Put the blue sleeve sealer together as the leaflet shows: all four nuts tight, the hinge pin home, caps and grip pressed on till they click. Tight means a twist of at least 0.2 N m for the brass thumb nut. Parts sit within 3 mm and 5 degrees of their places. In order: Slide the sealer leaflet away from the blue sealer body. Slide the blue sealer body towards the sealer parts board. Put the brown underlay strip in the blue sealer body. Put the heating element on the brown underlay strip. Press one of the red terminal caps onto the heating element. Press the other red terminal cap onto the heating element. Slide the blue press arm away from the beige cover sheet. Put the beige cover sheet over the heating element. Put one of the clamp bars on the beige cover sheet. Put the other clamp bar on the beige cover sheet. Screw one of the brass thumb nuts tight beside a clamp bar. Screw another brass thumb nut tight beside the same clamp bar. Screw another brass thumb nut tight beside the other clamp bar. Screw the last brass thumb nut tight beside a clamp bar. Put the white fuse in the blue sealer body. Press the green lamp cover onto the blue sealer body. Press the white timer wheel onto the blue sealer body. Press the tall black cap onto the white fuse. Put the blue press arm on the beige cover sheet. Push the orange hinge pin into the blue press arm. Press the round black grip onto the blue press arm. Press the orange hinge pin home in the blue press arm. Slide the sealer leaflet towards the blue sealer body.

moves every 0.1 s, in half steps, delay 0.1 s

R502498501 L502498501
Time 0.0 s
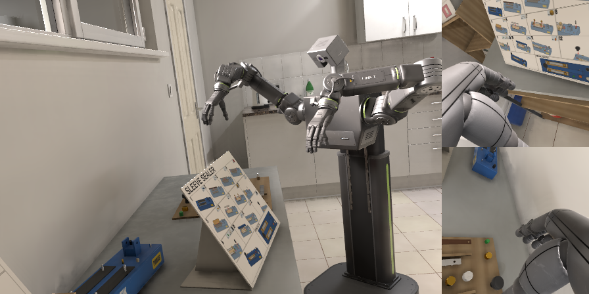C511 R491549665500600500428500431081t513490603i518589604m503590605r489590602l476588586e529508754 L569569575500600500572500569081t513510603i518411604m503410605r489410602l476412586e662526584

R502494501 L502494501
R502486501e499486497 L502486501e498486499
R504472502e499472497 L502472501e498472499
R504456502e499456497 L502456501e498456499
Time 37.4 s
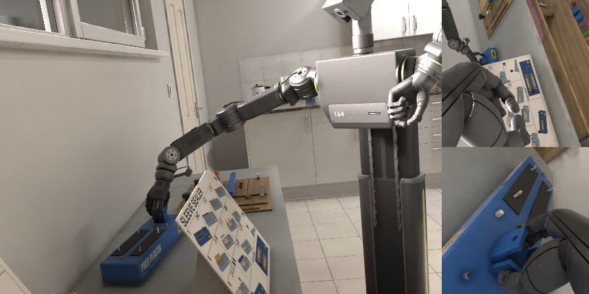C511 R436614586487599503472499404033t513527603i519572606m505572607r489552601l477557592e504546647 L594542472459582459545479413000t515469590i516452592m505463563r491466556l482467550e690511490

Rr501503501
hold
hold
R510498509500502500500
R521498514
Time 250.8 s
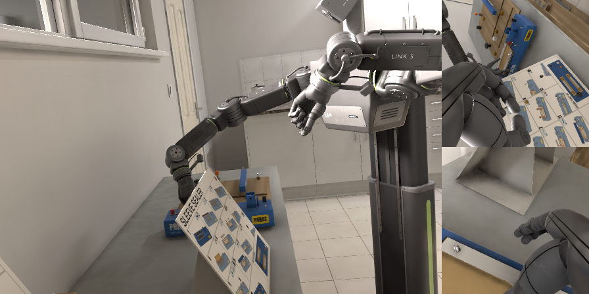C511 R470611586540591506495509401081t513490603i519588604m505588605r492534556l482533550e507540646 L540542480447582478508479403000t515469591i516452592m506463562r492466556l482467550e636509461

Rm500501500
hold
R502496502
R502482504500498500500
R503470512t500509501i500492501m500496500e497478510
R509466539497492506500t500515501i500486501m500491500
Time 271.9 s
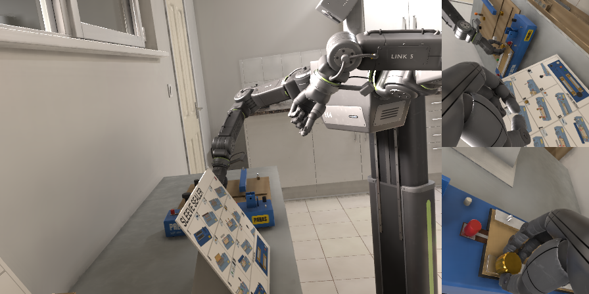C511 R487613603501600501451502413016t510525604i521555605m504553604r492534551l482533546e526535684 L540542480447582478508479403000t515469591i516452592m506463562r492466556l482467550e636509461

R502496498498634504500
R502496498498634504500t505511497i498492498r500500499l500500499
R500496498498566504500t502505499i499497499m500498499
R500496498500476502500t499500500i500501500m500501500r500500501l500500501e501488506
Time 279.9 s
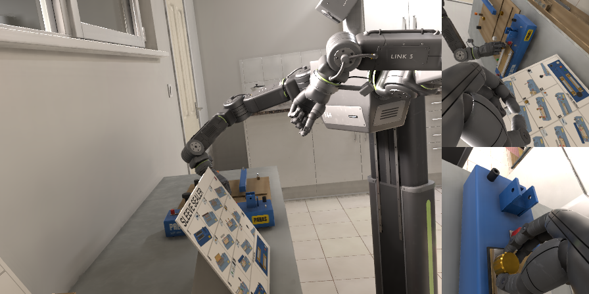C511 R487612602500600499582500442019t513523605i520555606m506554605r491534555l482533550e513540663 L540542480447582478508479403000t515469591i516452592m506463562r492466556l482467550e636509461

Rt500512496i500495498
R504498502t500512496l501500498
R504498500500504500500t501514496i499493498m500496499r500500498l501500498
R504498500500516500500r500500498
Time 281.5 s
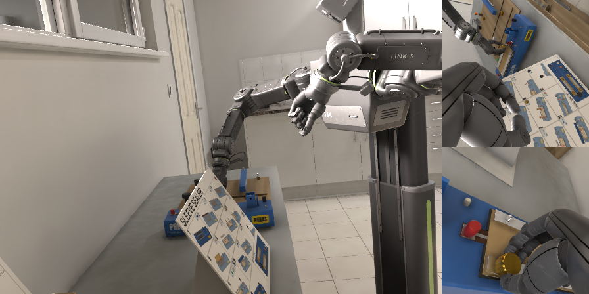C511 R487613603501600501450502413016t509525604i520554605m505553604r492535547l482534543e526535684 L540542481447582478508479403000t515469591i516452592m506463562r492466556l482467550e636509461

R502496498498626504500
R500496498498596504500t504508498i499496499m500497499
R500496496498518502500t500502500i500499500m500499500r500499500l500499500
R502498496500436502500t499500500i500501500m500501500r500499500
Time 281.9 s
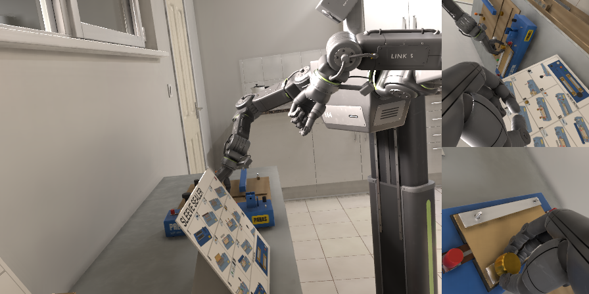C511 R487612603501600500407501464016t510525604i520554605m505553604r492536547l482535543e526543681 L540542481447582478508479403000t515469591i516452592m506463562r492466556l482467550e636509461

R502498498500386500500t500499500i500502500m500502500
R502498500500374500500i500503500m500503500
R500498500498384500500t500498500i500503500m500503500
R498496500496396502500e478470486
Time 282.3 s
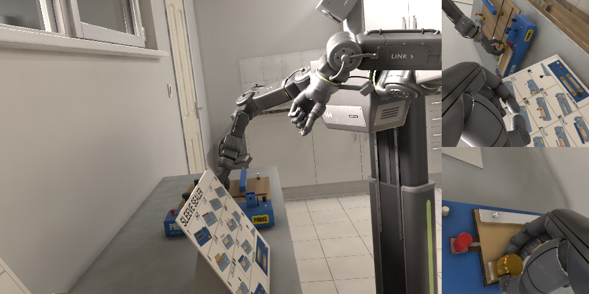C511 R488613603502600502435502424021t509522604i520556605m504556605r492535547l481534543e527538684 L540542481447582478508479403000t515469591i516452592m506463562r492466556l482467550e636509461

R496496500496398502500t499499499i500501500
R496496500498394500500
R500496498498386498500t501499500r500500501l500500502
R504496498498376498500t503499500r500499503l501499502
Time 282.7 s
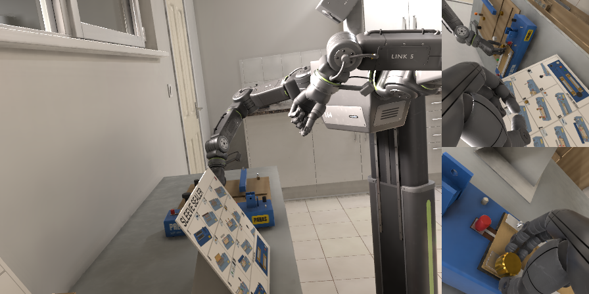C511 R487613603499600502491502400024t509521604i520558605m505557604r492535547l481534543e523535681 L540542480447582478508479403000t515469591i516452592m506463562r492466556l482467550e636509461

R506496497498370498500t504504501i500496500m501497501r500499508l501499507
R504496498498368498500r500499507e449522409
R504496498500400498500i500496500m501496500
R502498500500480498500t501501500i499500500m500499500e485494478
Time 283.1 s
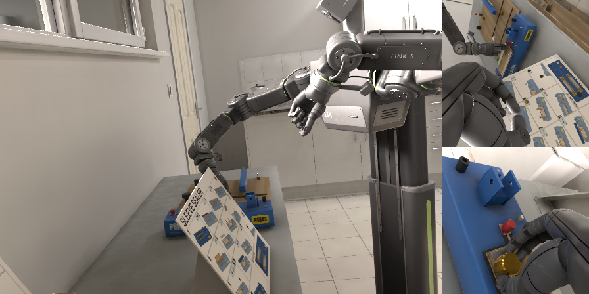C511 R487612603499600500561501421021t512523605i520556605m505556605r492534554l482532549e516540670 L540542481447582478508479403000t515469591i516452592m506463562r492466556l482467550e636509461

R502498502502560498500t500507498i499497499m500498499
R502498504502612500500t500513496i499494498m499496498r500500497l500500498
R504498504500626500500t501515495i499493498m500495497l501500498
R502498504498626502500t504514496m500496498e540468566
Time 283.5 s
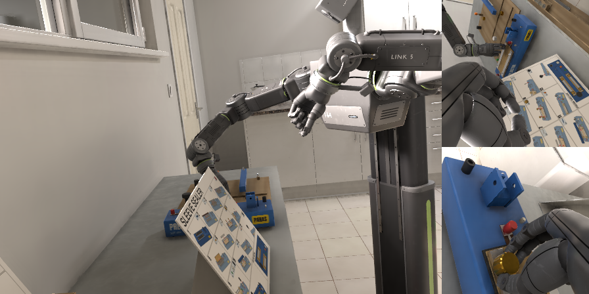C511 R487612602500600501551501414017t511524604i520555605m505553604r492534555l482533550e517538672 L540542480447582478508479403000t515469591i516452592m506463562r492466556l482467550e636509461

R502498502498620500500t505514496i499492498m500495498r500500498l501500498
R504496500498610500500r500500498
R506498497496600500500r500500498l500500498e525504527
R508498497498598500500t505513496r500500498l500500498e529530523
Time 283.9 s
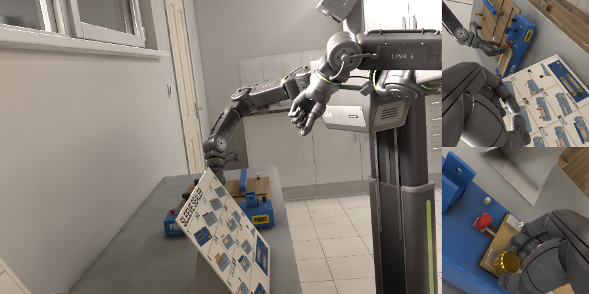C511 R487613603500600502481502402016t511525604i520555605m505552604r492534552l483533547e523533681 L540542480447582478508479403000t515469591i516452592m506463562r492466556l482467550e636509461

R506498497498608500500e526548513
R504496498498622502500t507514496r500500498l500500498
R502496498498630504500
R502496498499608506500t505509498i499495499m500497499
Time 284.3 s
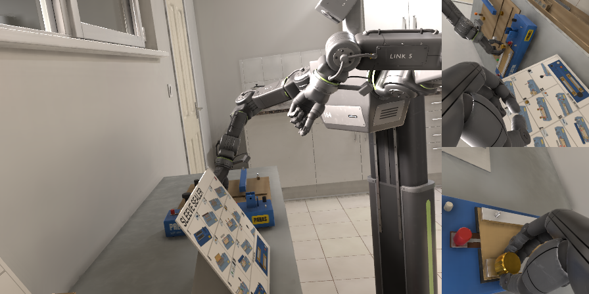C511 R487613603502600501427502431016t510525604i520554605m505553604r492534550l482533545e527539684 L540542481447582478508479403000t515469591i516452592m506463562r492466556l482467550e636509461

R502496496498530504500t501502500i500499500m500499500r500500501l500500501
R501498494500448502500t499500500i500501500m500501500
R504498496500390500500t500499500i500502500m500502500
R504498500500376500500t500499500i500502500m500503500e493446513
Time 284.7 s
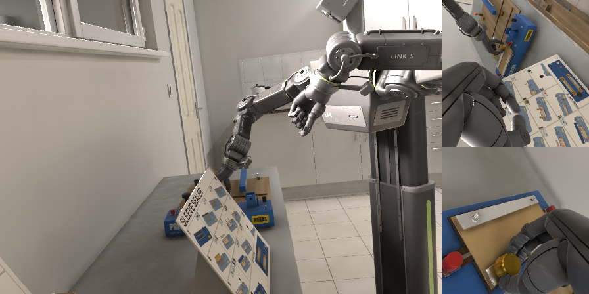C511 R487613603501600500410501456018t509523604i520555605m505553604r492534550l482533545e527543682 L540542481447582478508479403000t515469591i516452592m506463562r492466556l482467550e636509461

R500496502498382500500t501498500i500503500m500502500
R496496502498394502500i500502500
R496496500498398500500t500499499i500501500
R498498500498396500500t500499499
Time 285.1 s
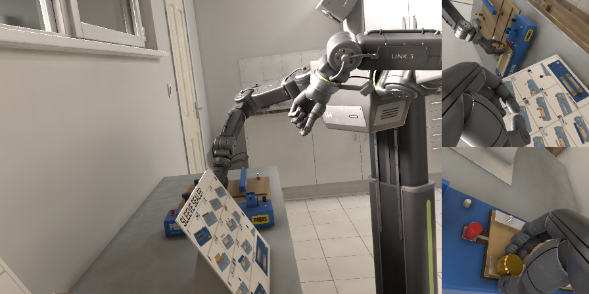C511 R487613603500600502461502408024t510521605i520558605m505556604r492534550l482533545e525535683 L540542480447582478508479403000t515469591i516452592m506463562r492466556l482467550e636509461

R502496498498388498500t501499500m500501500r500500503l500500501
R504496498498378498500t502499501i500501500m500502501
R506496497498372498500t503503501i500496500m500498501r500500505l500500505
R506498499500368498500t502505500i500495500m500496501l500500504e449522411
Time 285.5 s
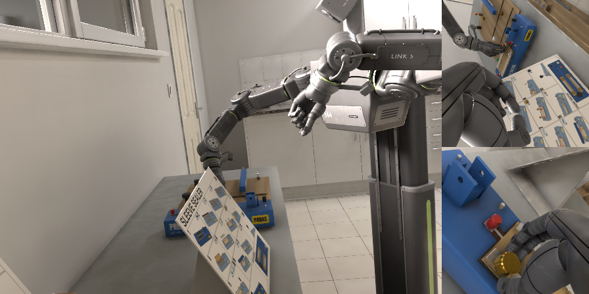C511 R487612603499600501524501403025t511520604i520558605m505557605r492534552l482533546e520537677 L540542481447582478508479403000t515469591i516452592m506463562r492466556l482467550e636509461

R504498500500380498500t501506500m500495500
R504498500502418498500t500502500i500499500m500500499e464502432
Rt500507498i500497499m500498499r499500499l500500499
R504498502t500513496i499494498m500496498r500500497l501500498
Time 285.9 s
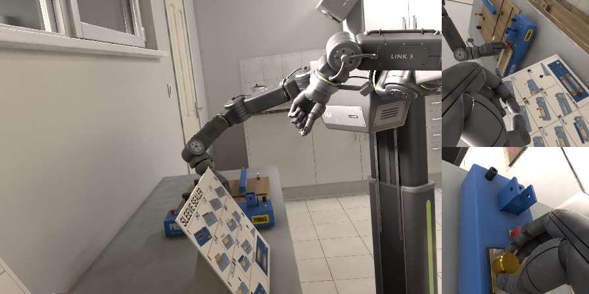C511 R487612602499600499581500441020t513522605i520556606m505553605r492534555l482533550e513540664 L540542480447582478508479403000t515469591i516452592m506463562r492466556l482467550e636509461

Rt501516495i499493498m500495498
Rt501516495i499492498m500495498l501500498
R502498502500504500500r500500498l501500498
R504498502500514500500r500500498
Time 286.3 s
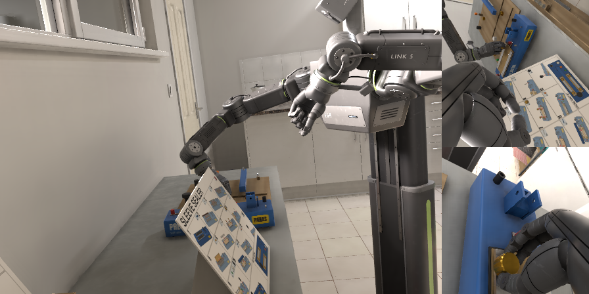C511 R487612602500600500584500445017t512524604i520555605m505552604r492534553l483533548e512540662 L540542481447582478508479403000t515469591i516452592m506463562r492466556l482467550e636510461

R504498502500534500500t502514496m500496499r500500498l500500498
R504498502500568500500t502511497i499494498m500498499r500500498l500500498
R502498502500598500500t503512497i499493498m500497499r499500498
R502498502500618500500t504514496m500496499r499500498l500501498e543478578
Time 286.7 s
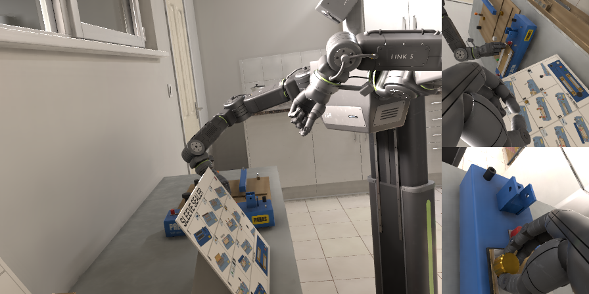C511 R487612602500600500573500431016t511524604i520554605m505552604r492533550l483533545e514540666 L540542480447582478508479403000t515469591i516452592m506463562r492466556l482467550e636510461

R502498502500622500500t505515496i499493498
R502498502498618502500r500501499
R502498502498612502500r500501499l500501499
R504498500498606500500
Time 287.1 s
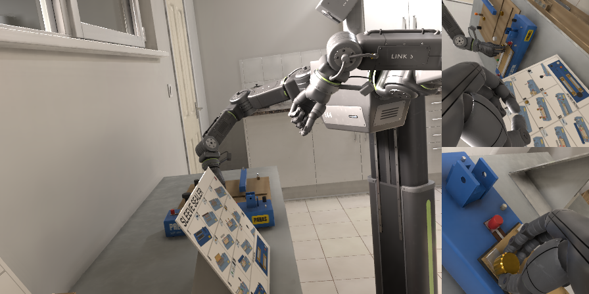C511 R487612603500600502511502401016t511524604i521554605m505552604r492534549l482534544e521536678 L540542481447582478508479403000t515469591i516452592m506463562r492466556l482467550e636509461

R506498497496600500500e525504527
R508498497496600500500e529532521
R506498497498608502500t506515496m499495498r500501499e521542510
R504498498498618502500
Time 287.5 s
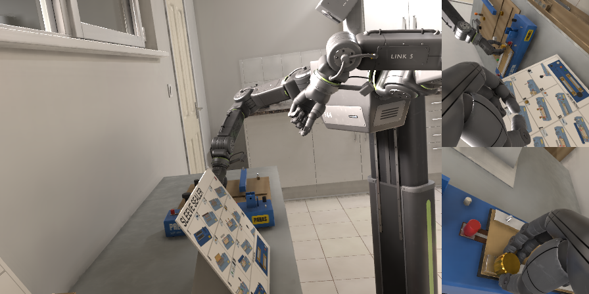C511 R487612603501600501452502412016t510525604i520554605m505552605r492534548l482535543e526536684 L540542481447582478508479403000t515469591i516452592m506463562r492466556l482467550e636509461

R502496498498626504500
R502496496498602504500t505509498i499495499m500497499
R502496496498526504500t501502500i500499500m500499500
R502498496500444502500t499500500i500501500m500501500
